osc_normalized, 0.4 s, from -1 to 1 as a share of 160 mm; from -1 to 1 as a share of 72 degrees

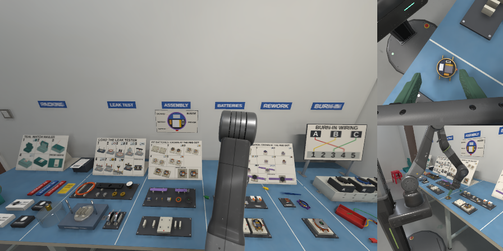R 371 -5 74, -39 30 -87, 60 80 1, 66. Base. Camera -80 27 742, 89 28 -35, 30 -96 0

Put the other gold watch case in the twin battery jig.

[-0.054, 0.167, -0.216, 0.003, 0.013, -0.157, -0.21, 0.000, 0.000, 0.000]
